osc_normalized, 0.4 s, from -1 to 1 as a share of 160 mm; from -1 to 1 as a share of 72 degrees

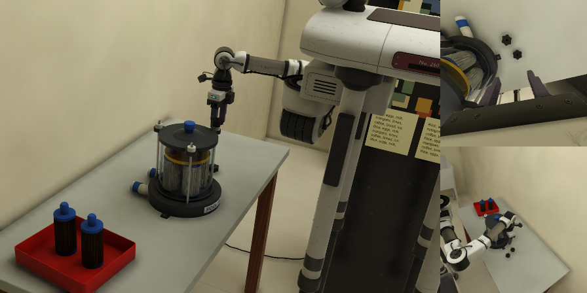R 581 -255 209, 0 -1 -100, -3 -100 1, 56. Base. Camera -6 1224 880, 32 -84 -43, -91 -40 9

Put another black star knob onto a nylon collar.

[0.034, -0.103, -0.510, 0.000, 0.000, 0.259, -0.03, 0.000, 0.000, 0.000]
